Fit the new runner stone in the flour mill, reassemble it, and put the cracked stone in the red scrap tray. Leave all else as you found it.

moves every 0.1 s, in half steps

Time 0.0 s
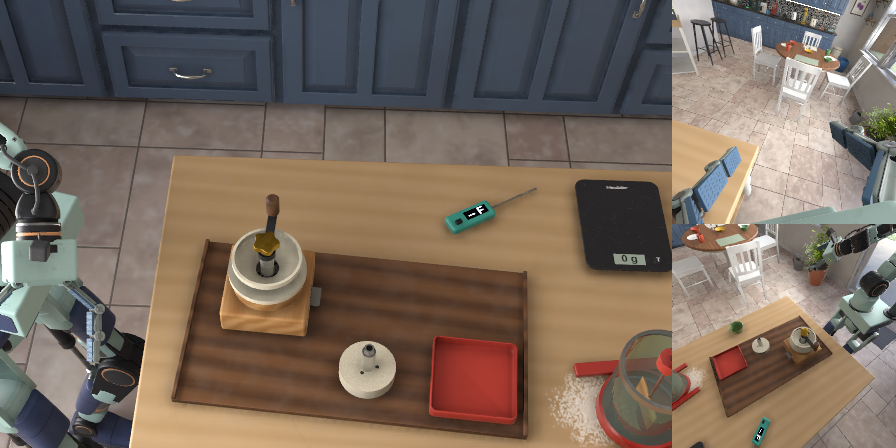C554 R400830424506556418414461467138e322763520

R500500500500500500496
R502494502503506492500
R505486505509514481493
R512484512514520476500
R521488520517522475500
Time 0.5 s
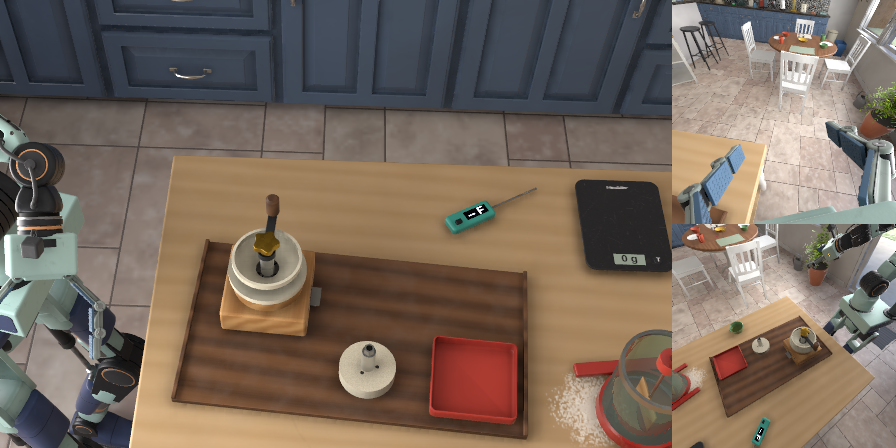C554 R402828426505562422406476475129e322763520

R519494518512516480500
R509498508e493500482
Re487502473
R502500500500500500496e487502473
R516498515506508491500e502496478
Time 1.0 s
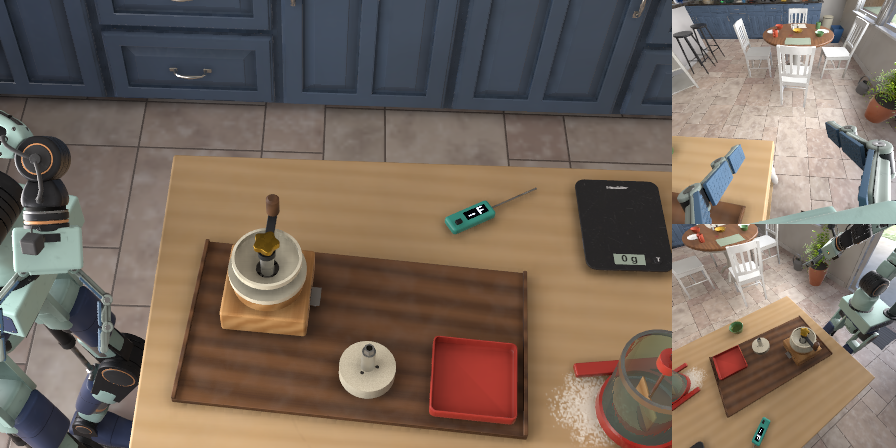C554 R404827428506565424404484479126e321763515

R531498532511518482492
R542502540514522478500e528486483
R544504540514524476496e529486475
R544504540514526476500e529486473
R543506542514526476496e533486477
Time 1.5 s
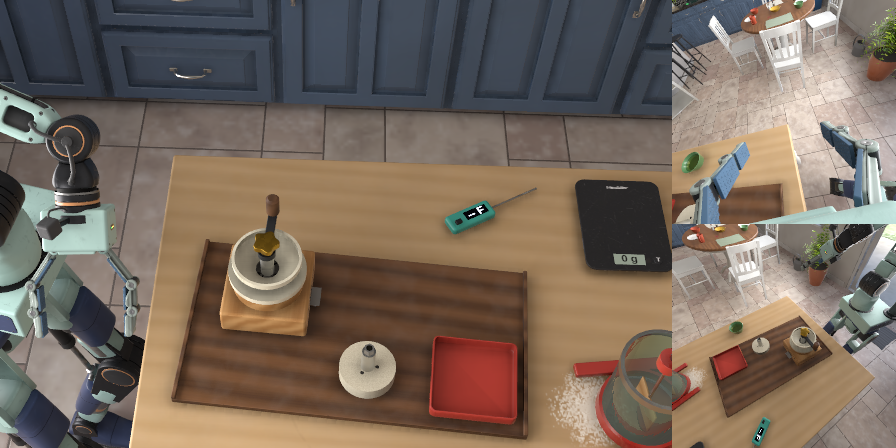C554 R415828439504573432400507501115e328759509

R543508542516524479500e531488475
R543508542516526479496e532490469
R544508540514526478500e535490474
R543508542514528480496e536490478
R543510542516528480500e540490481
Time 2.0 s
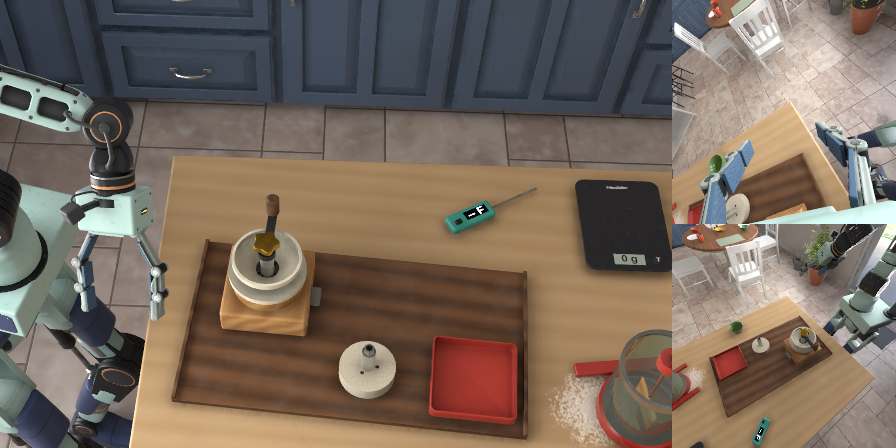C554 R426829449504581441406523525105e338756503

R543510542516528480496e541492489
R543510542515528482500e540494495
R541510542515528482495e541494495
R542510540513530482500e541494495
R544510540513530484496e541496499
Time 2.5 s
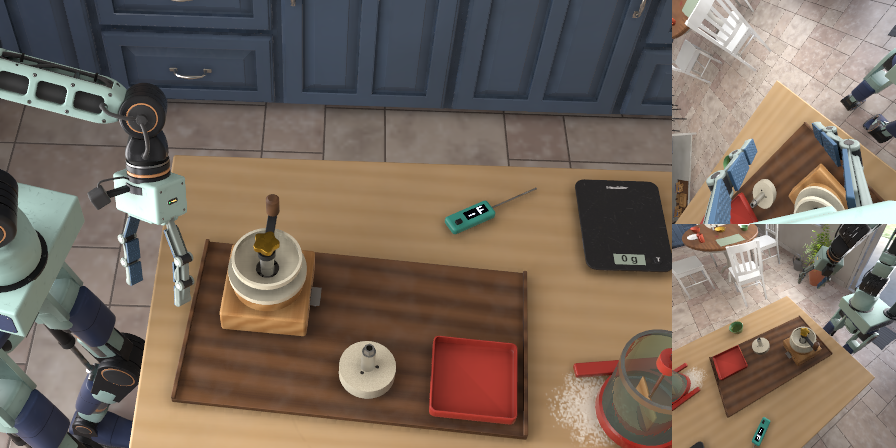C554 R438832461503588452422532554095e350754501

R543512542515530484500e543498500
R543512542515530484496e541498499
R541512542515530486500e542498504
R541512542514532488496
R542512540514532488500
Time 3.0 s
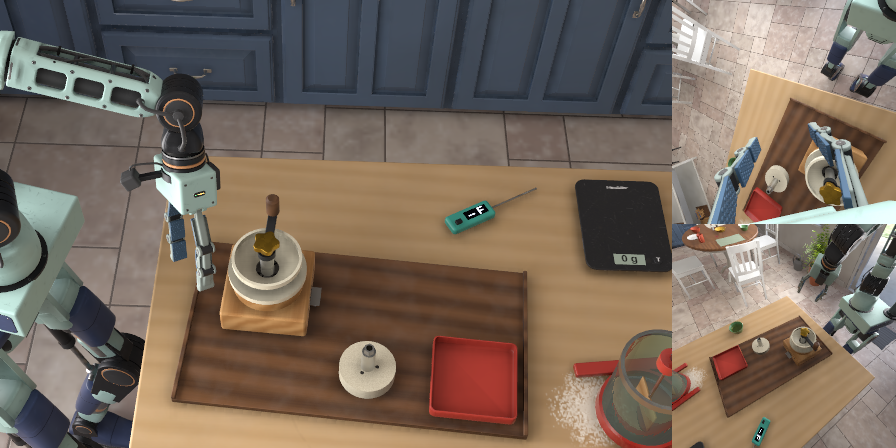C554 R450836474502594465449531580083e362754502

R542514540514532488496
R541514542514532488500
R543514542514532488491
R541514542514532490500
R542514540514534492500
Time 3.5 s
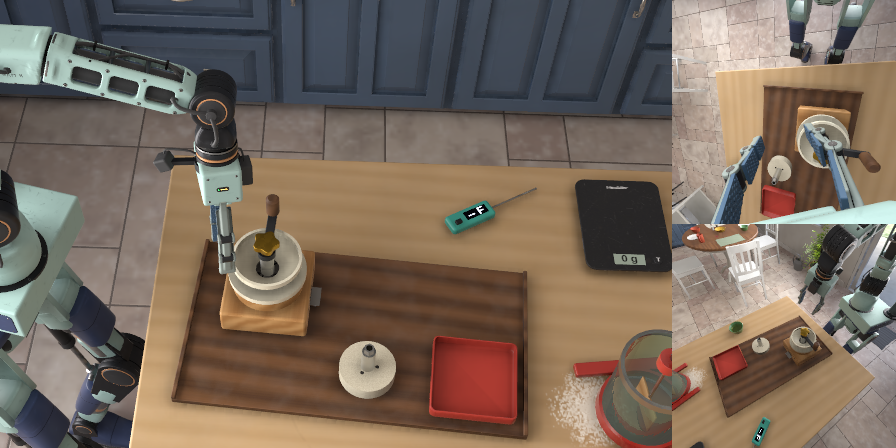C554 R462839485501597477480523595070e374755506

R542516540514534492500
R542518540514534492500
R540518540513534494500
R540520540515534497500
R534522535515534497500
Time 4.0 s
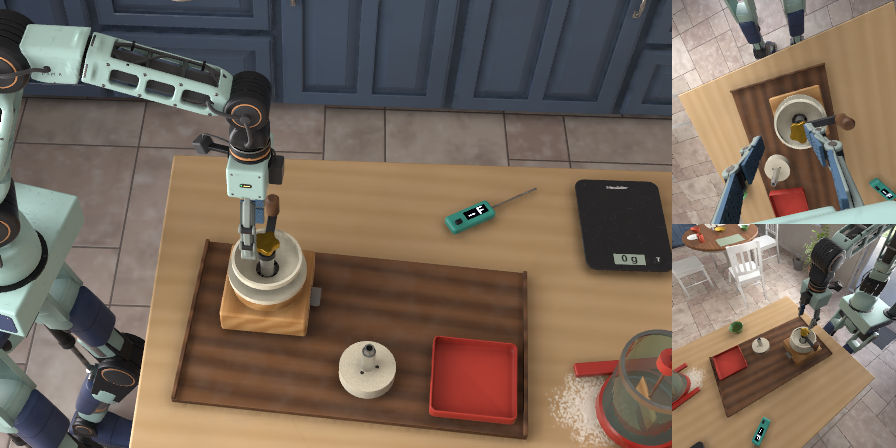C554 R472844495500599488510512599070e386758509

R528522527513534496500
R519524520513534496500
R512524512513532498500
R505516505510522500500
hold
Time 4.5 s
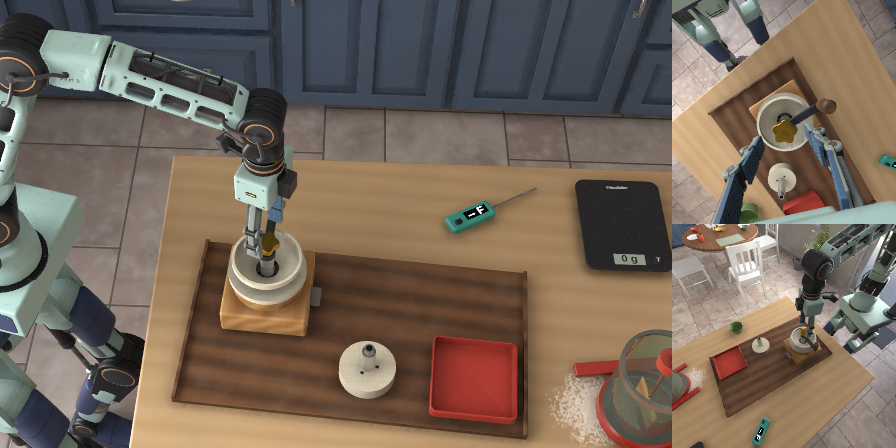C554 R477850500499600500539500592070e392760510

hold
R500516502500500498491
R500530502500502498485
R500534502500502498500e504504509
R499528504502502498500
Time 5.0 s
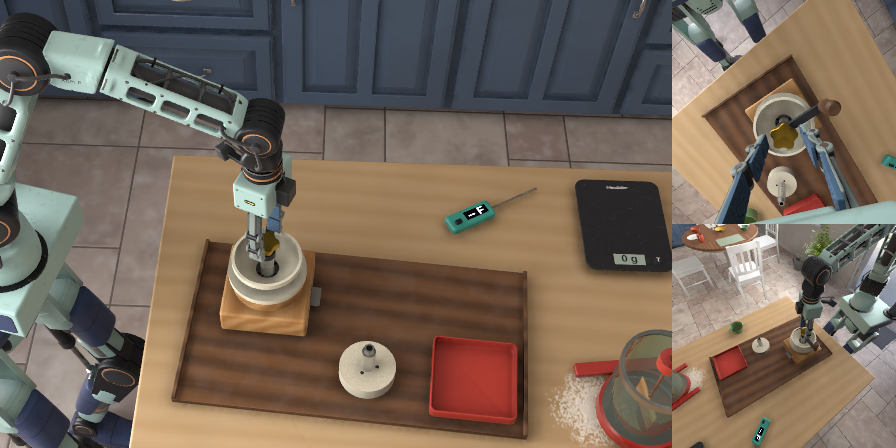C554 R477856501501600501540499592055e393761511

R499516504
hold
hold
R500498500498500500478
hold
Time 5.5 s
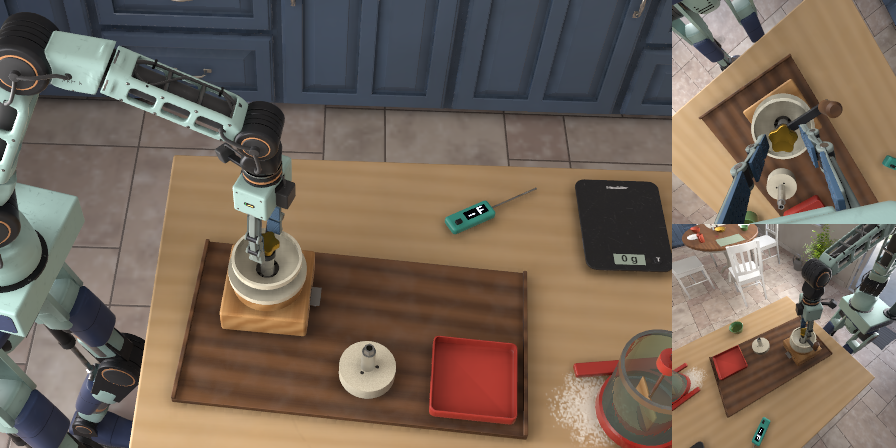C554 R477857501501600501540499591053e393761511

R500500500500500500500
hold
hold
hold
hold
hold
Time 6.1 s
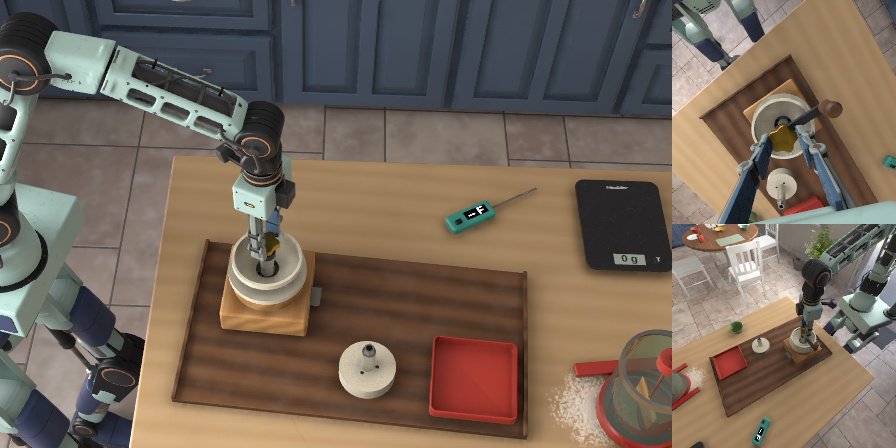C554 R477857501501600501540499592042e393761511

R500500500500460500500
R500500500500418500500
R500500500500402498500
R500500500500400498500
R500500500500400498500
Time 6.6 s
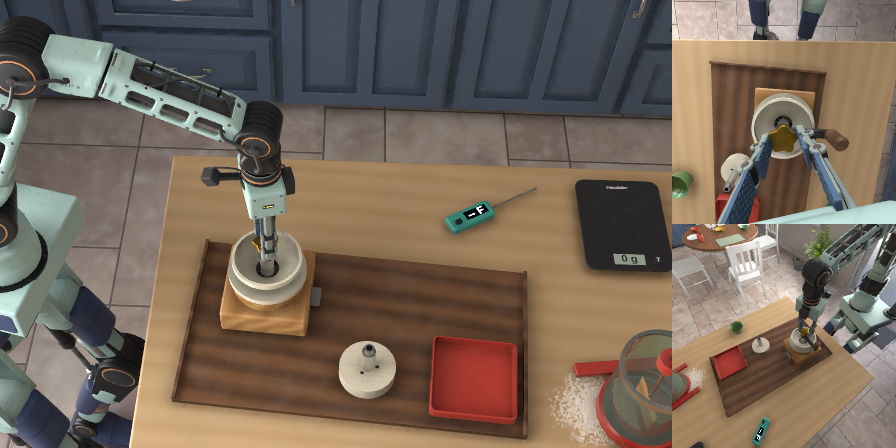C554 R477857501501600501466500594042e393760509

R500500500500402500500
R500500500500402500500
R500500500500402498500
R500500500500402498500
R500500500500402498500
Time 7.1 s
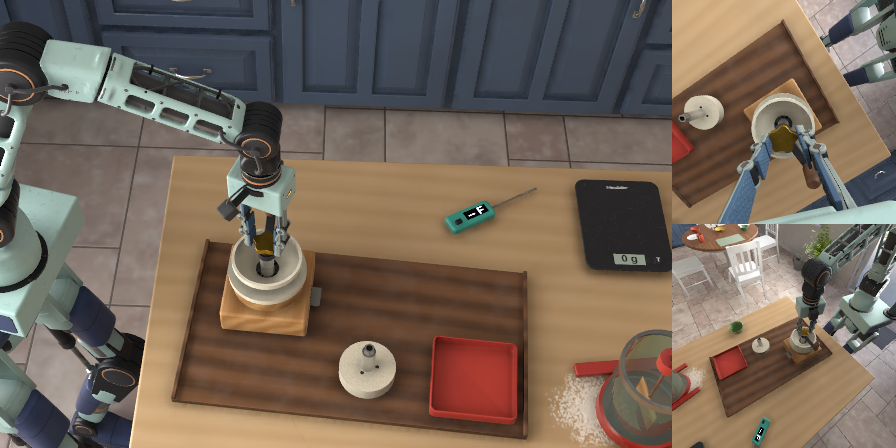C554 R476857500501600501404501529042e392760506

R500500500500400498500
R500500500500402498500
R500500502500402498500
R500500502500400498500
R500502502502402498500e498498498
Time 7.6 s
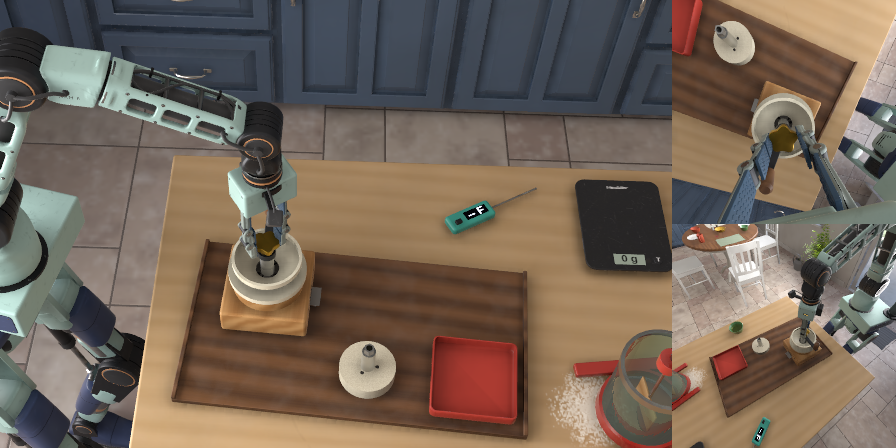C554 R477857500501600500420501441042e393760503

R500502500502404498500
R500502502500402498500
R498502502502408498513
R498502502502442498500
R500500498
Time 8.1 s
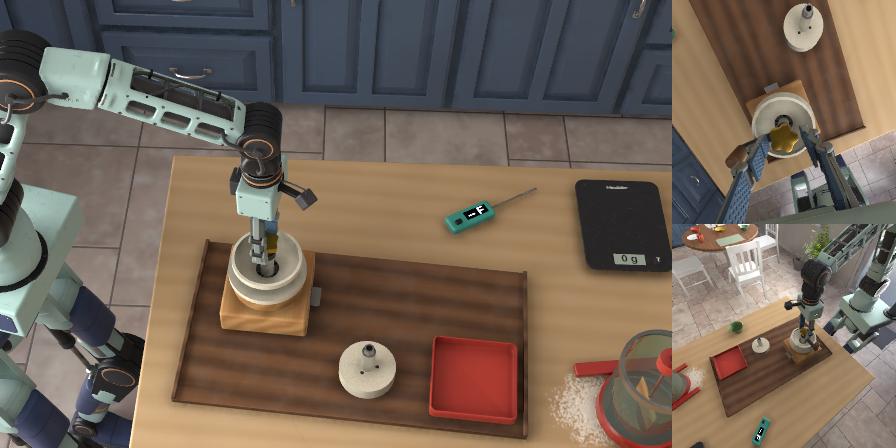C554 R477857500501600501477501403054e393760502

hold
R500500500500500500500
hold
hold
R500500500500546500500
R500500500500592500500
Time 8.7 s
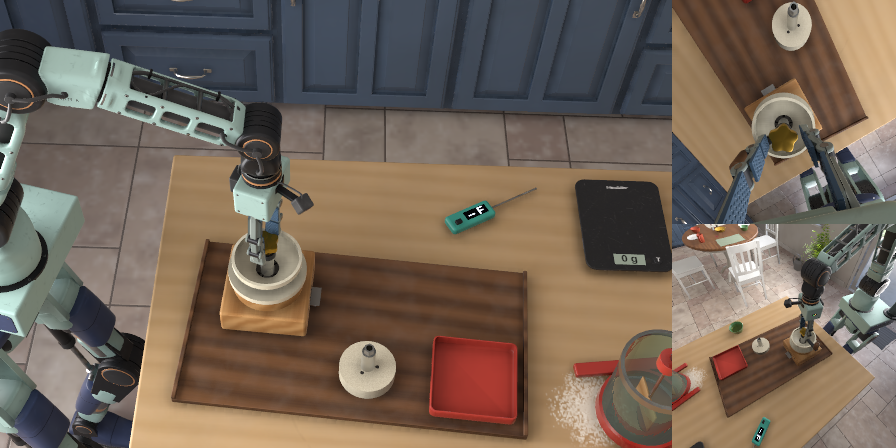C554 R477857500501600501465501406055e392760502

R500500500500608502500
R500500500500608502500
R500500500500610500500
R500500500500610500500
R500500500500610502500
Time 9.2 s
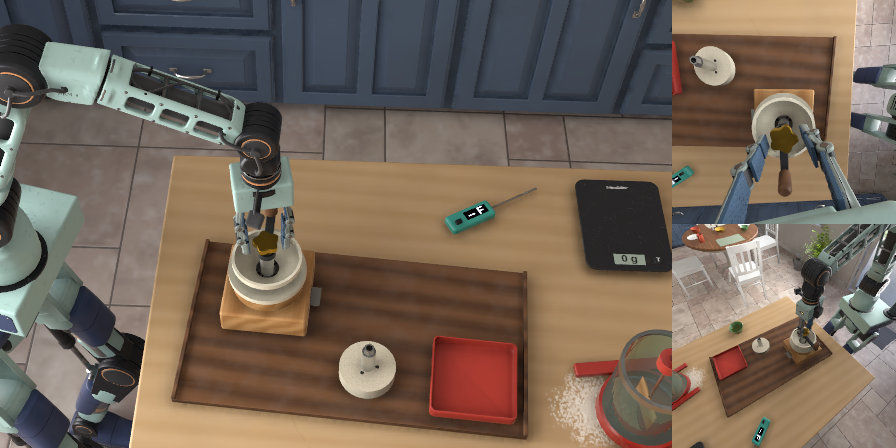C554 R477857500501600501400501492055e392760504

R500500500500610502500
R500500502500610500500
R500500502500610500500
R500500500500610502500
R500500500500610502500e503502517
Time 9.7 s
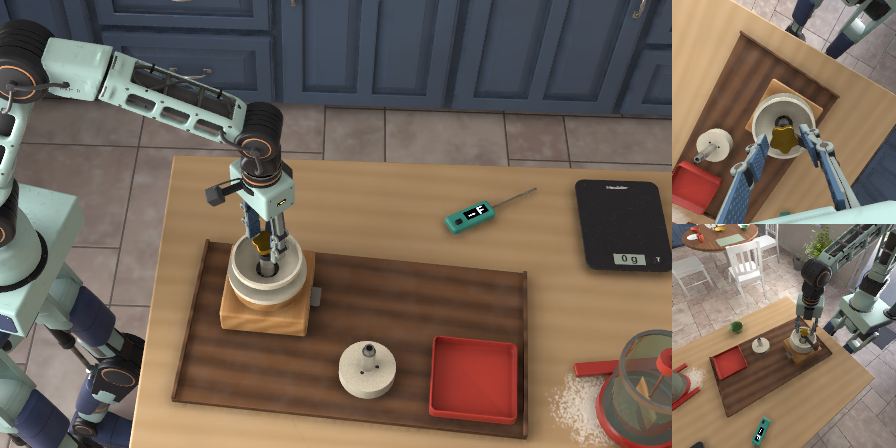C554 R477857500501600501443500582055e393760507

R500500500500610500500
R500500502500608500500
R500500500500610500500
R500500500500610502500
R500500500502610502500
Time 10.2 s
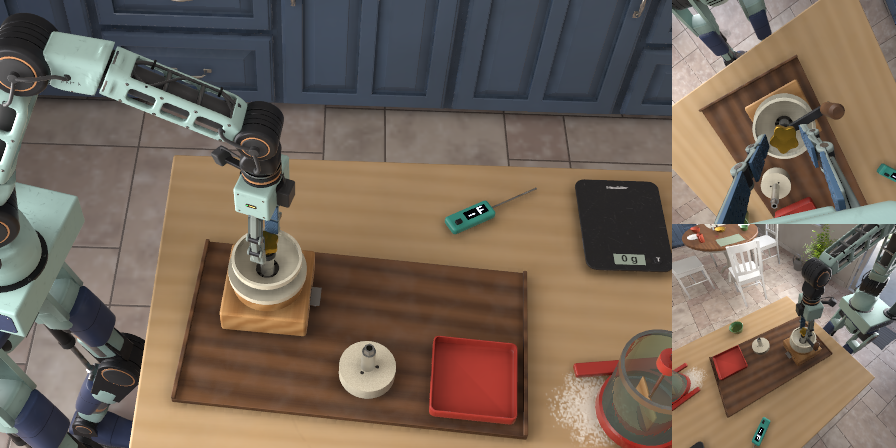C554 R477857500501600501532499595055e393760510

R502500500500608500500
R502500500500610500500
R500500502500608500500e501502518
R500500500500608500500
R500500500500608502500
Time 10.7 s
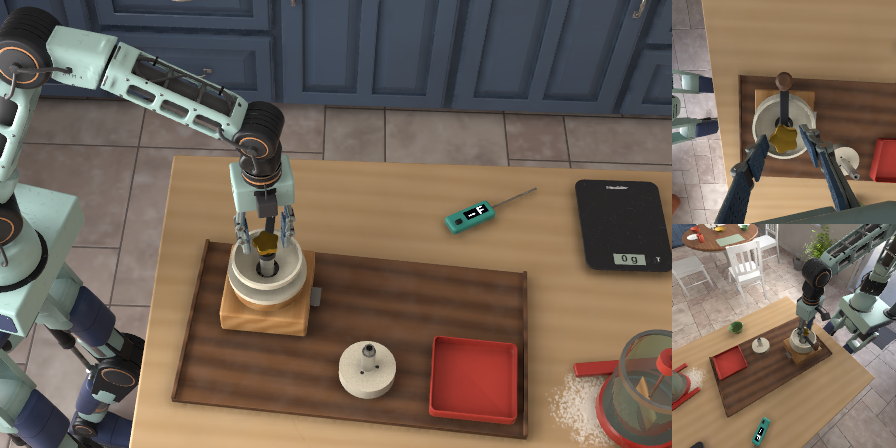C554 R477857501501600501599499511055e393761514

R500500500500610502500
R500500500500608500500
R500500502500608500500
R500500500500610500500
R500500500500608502500e504506525
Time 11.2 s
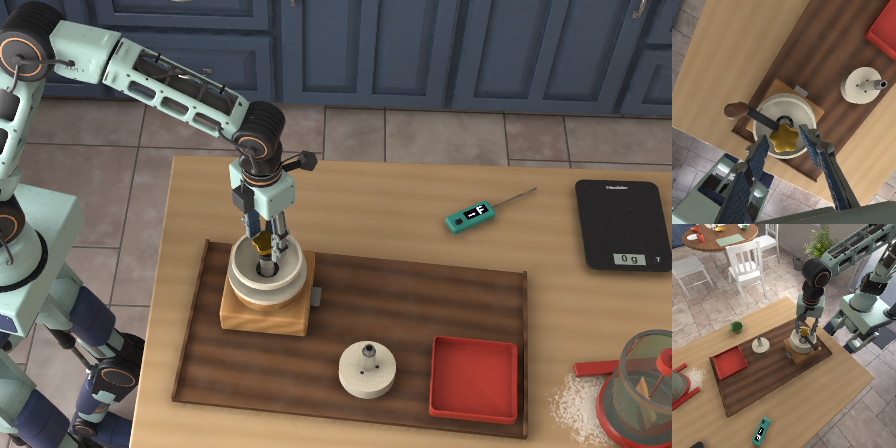C554 R477857501501600501560500420055e394762519

R500500502500602502500
R500500502500564500500
hold
hold
R500500500500500500478
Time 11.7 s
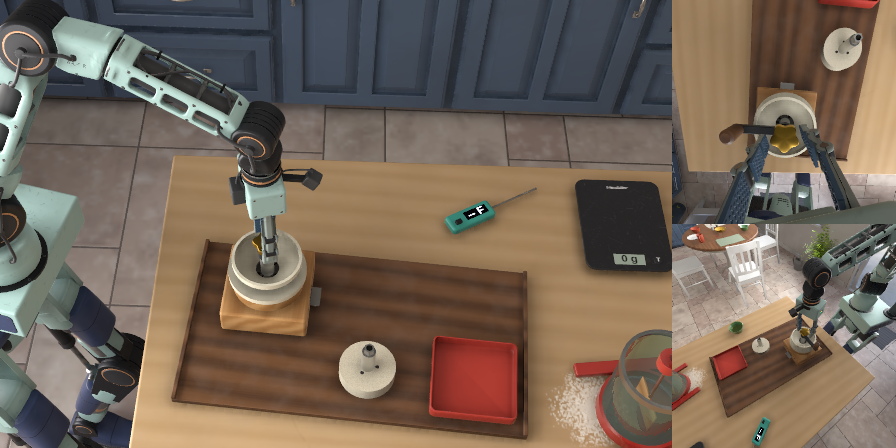C554 R477857501501600501525500403055e394763522

hold
R500500500
hold
hold
hold
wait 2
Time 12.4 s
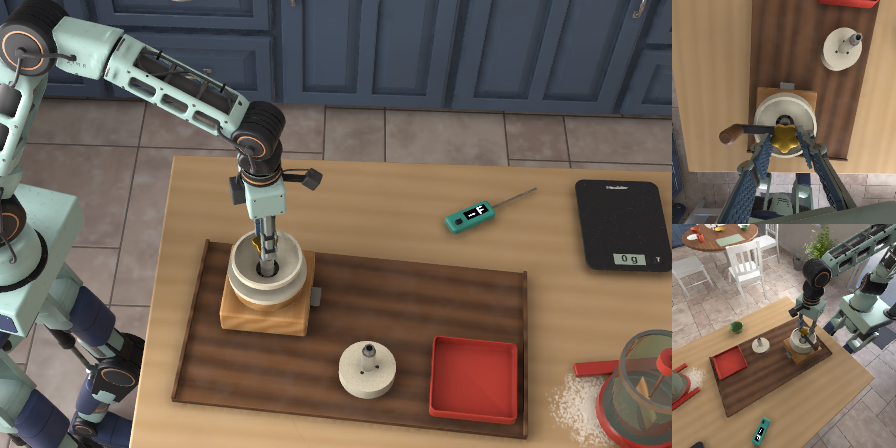C554 R477857501501600501525501403042e394763522

R500500500500454500500
R500500500500406500500
R500500500500390500500
R500500500500390498500
R500502500500390498500
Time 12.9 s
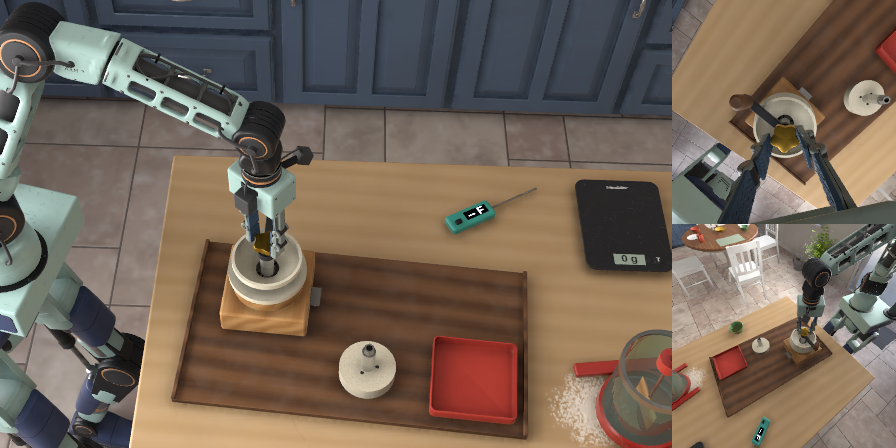C554 R476857500501600501585500447042e394762517

R500502500500390498500
R500500500500392498500
R500500500500390498500
R500500500500390498500
R500500500500390498500
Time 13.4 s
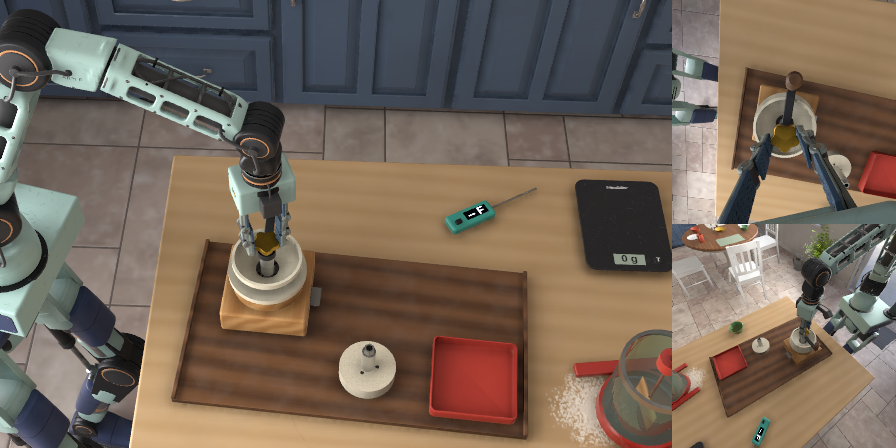C554 R477856500501600501589499546042e393761513

R500500500500390498500
R500500500500390498500
R500500500502390498500e499500494
R500500500502390498500
R500500500502390498500
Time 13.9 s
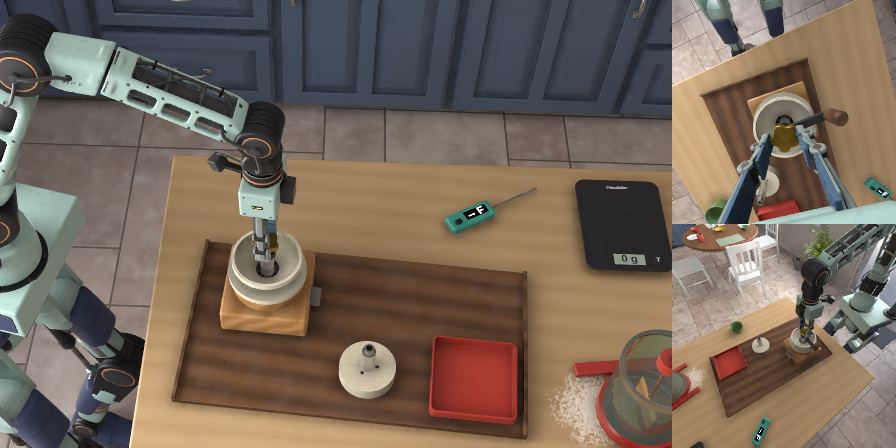C554 R477856500501600500505500600042e393761510

R500500500502390498500
R500500500502390498500
R500500500502392498500
R500500500502392498500
R500500500500390500500
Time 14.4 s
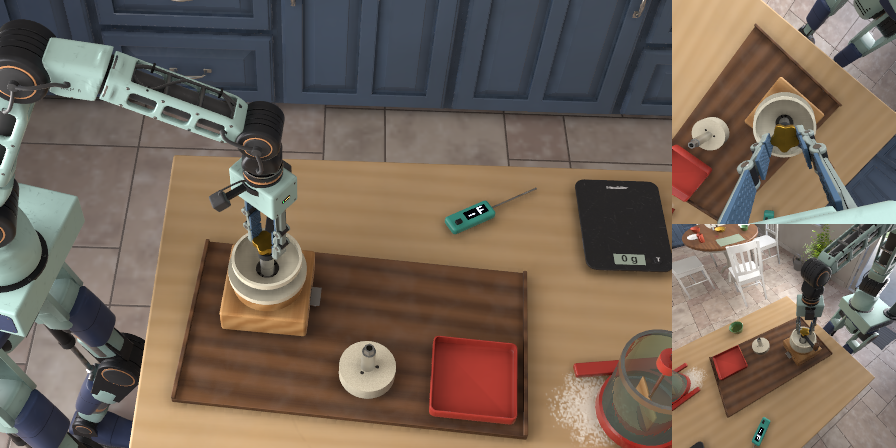C554 R477856500501600501417501555042e393760506

R500500500500390500500
R500500500500390500500
R500500500500390498500
R500500500500392498500
R500500500500390498500
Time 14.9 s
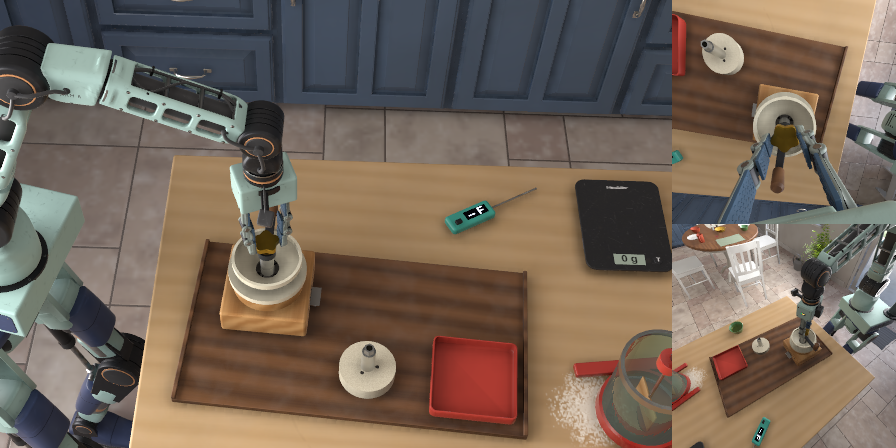C554 R477856501501600501406501466042e393760503

R500500500500390498500
R500500500500392498500
R500500500500396498513e496498497
R500500500502436498500
R500500500502478498500
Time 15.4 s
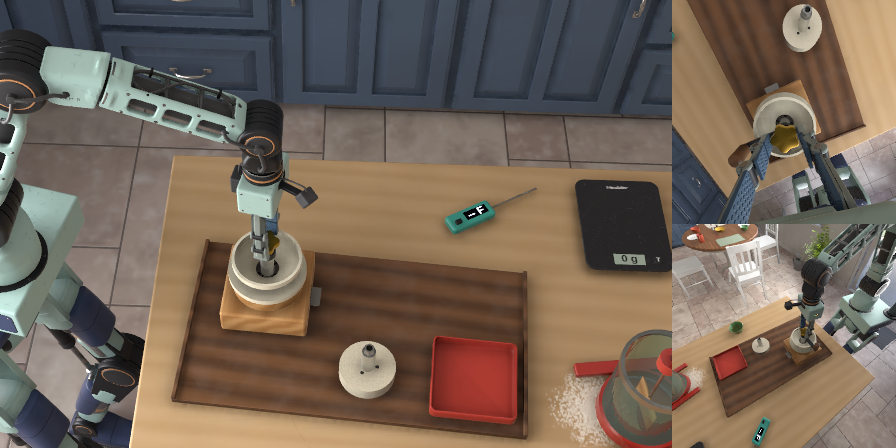C554 R477856501501600501478501402049e393760502

hold
R500500500
hold
hold
R500500500500546500500
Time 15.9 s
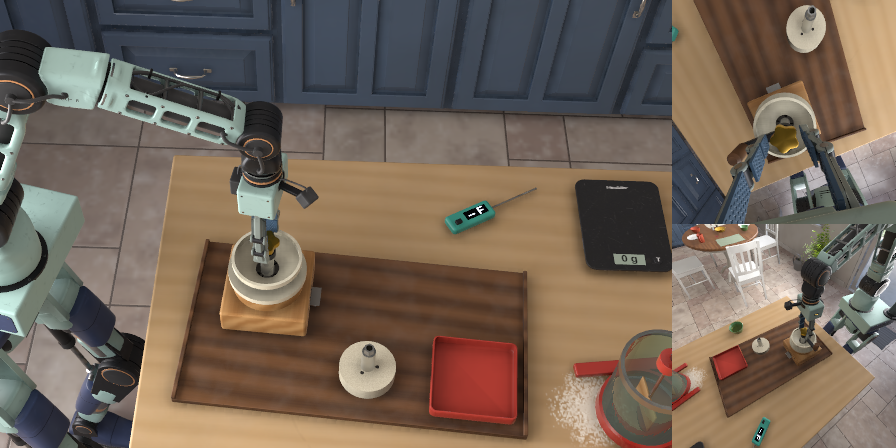C554 R477856501501600501475502403055e392760501

R500500500500590502500
R500500502500606502500
R500500500500608502500
R500500498500608500500
R500500500500608500500
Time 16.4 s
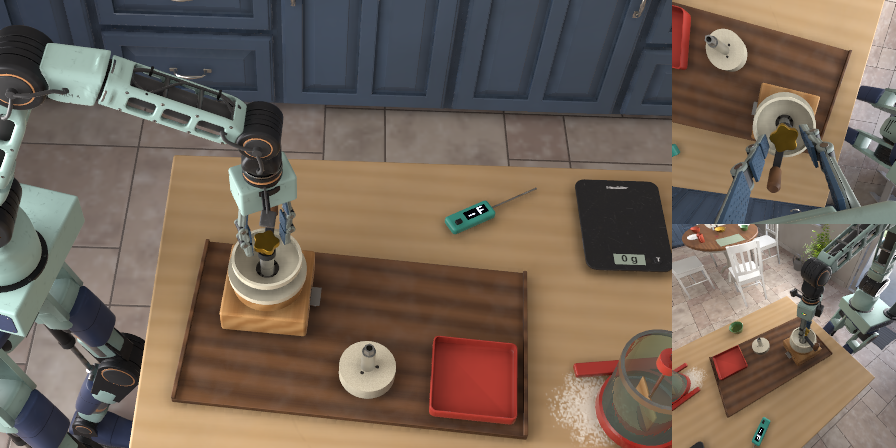C554 R477856500502600501405502469055e393760504

R500500500500608502500
R500500500500608502500
R500502500500608502500
R500500500500608500500
R500500498500608500500
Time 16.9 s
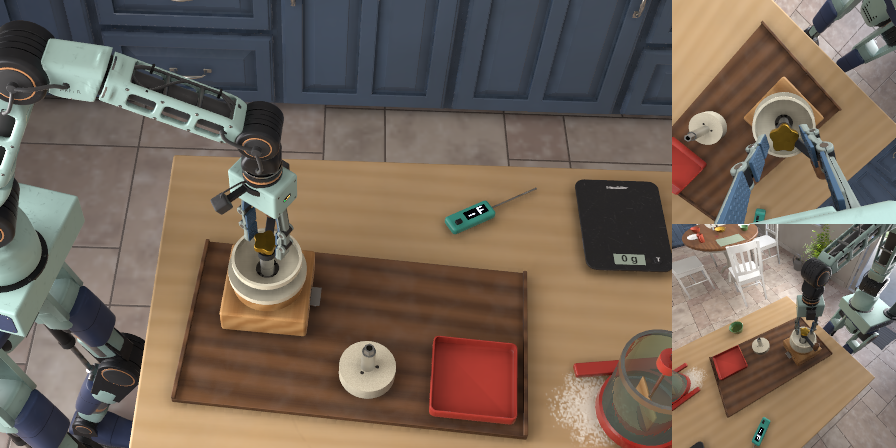C554 R477856501502600501424501565055e393760506

R500500500500608502500
R500500500500610502500e503502519
R500500500500608500500
R500500500500608500500
R500500498500608502500
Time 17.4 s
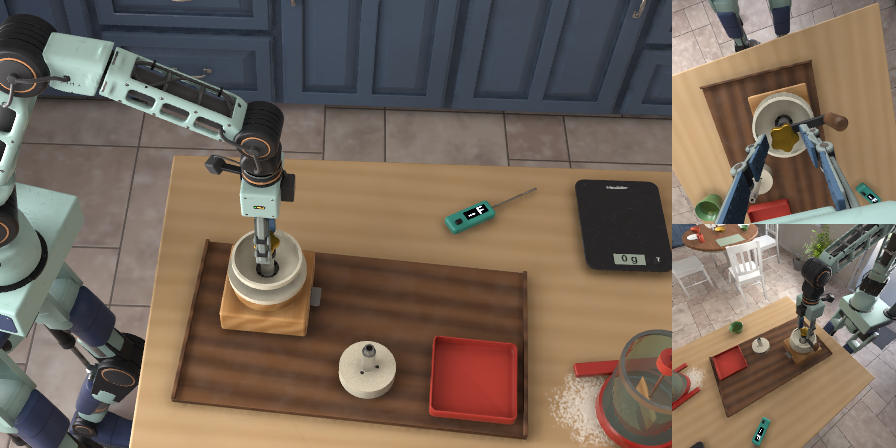C554 R477856500501600501517499599055e393760510

R500502500502608502500
R500500500500608500500
R500500498500608500500
R500500500500608500500
R500500500500608502500
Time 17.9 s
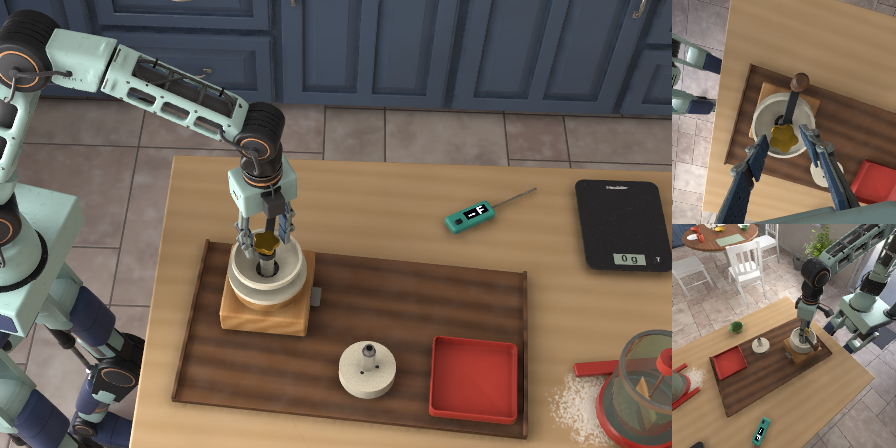C554 R477856500501600501593498537055e393761513

R500500500500608502500
R500500500500608500500e502504521
R500500500500608500500
R500500500500608500500
R500500498500608502500
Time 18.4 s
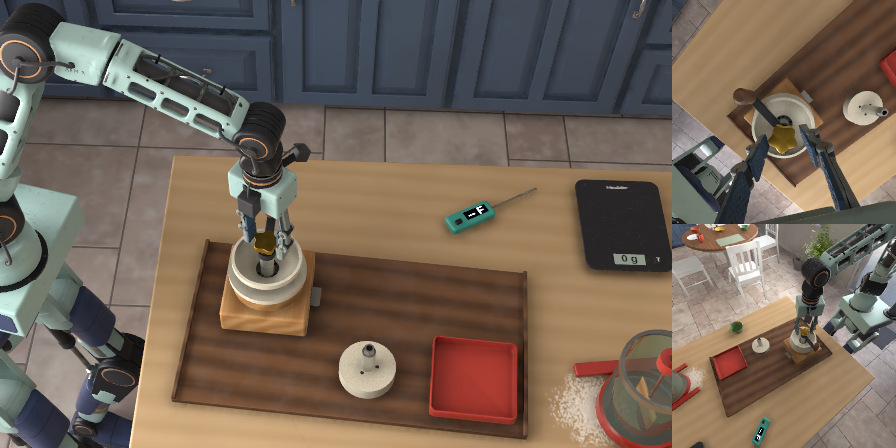C554 R477856500501600501580499440055e394762518

R500500500500608502500
R500500500500600500500
R500500500500562500500
R500500500500520500500
hold
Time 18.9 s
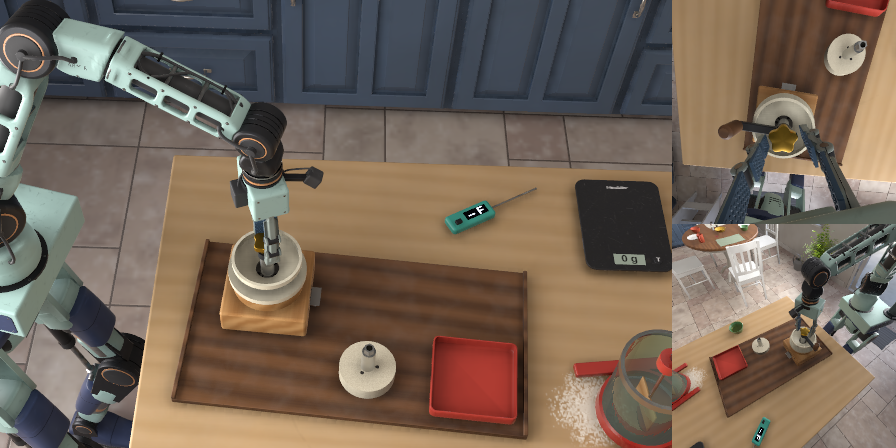C554 R477856500501600501533501406055e395763521

R500500500500500500478
hold
hold
hold
hold
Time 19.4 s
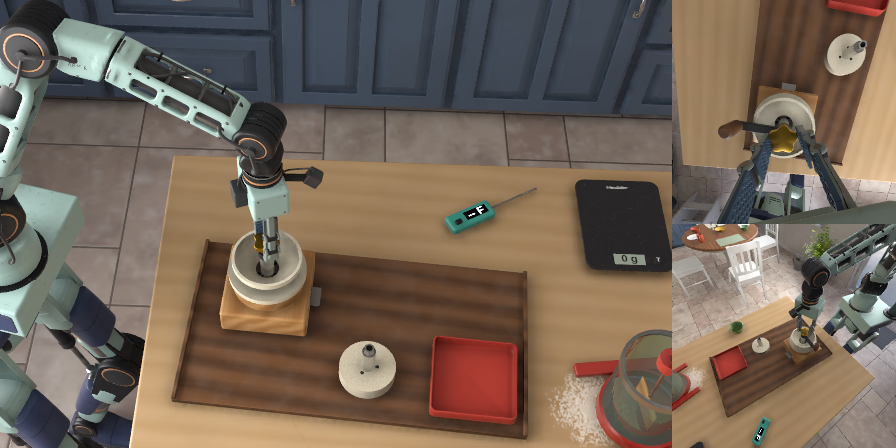C554 R477856500501600501533501405043e395763521

hold
hold
hold
R500500500500454500500
R500500500500408500500
R500500500500392498500
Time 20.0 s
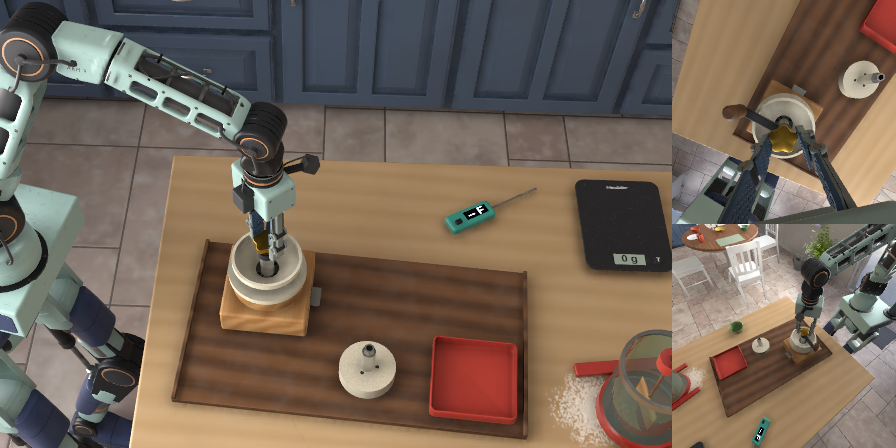C554 R477856500501600501570500429042e394762519

R500500500500394498500
R500500500500394498500
R500500500500392498500
R500500500500392498500
R500500500500392498500
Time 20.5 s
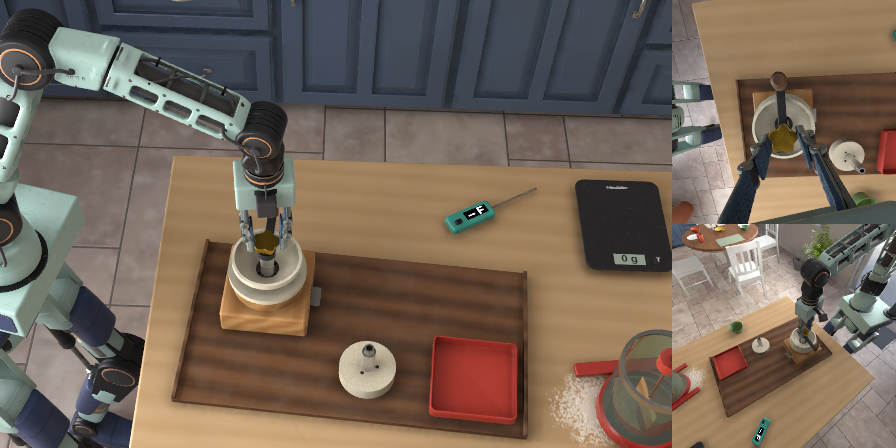C554 R477856501500600501597499523042e394761514

R500500500500392498500e495498493
R500500500501394496500
R500500500501392496500
R500500500503392496500
R500500500502394498500
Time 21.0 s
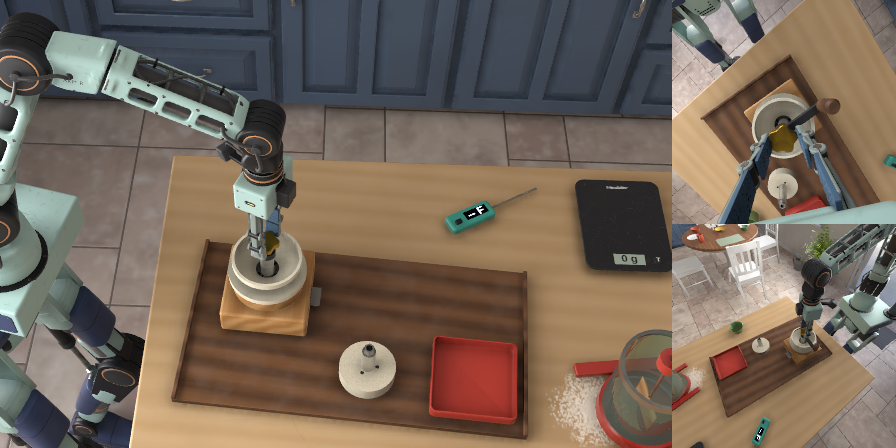C554 R477856501500600500532500595042e393761511

R500500500502392498500
R500500500502392498500
R500500500502392498500
R500500498502392498500
R500500498502392498500
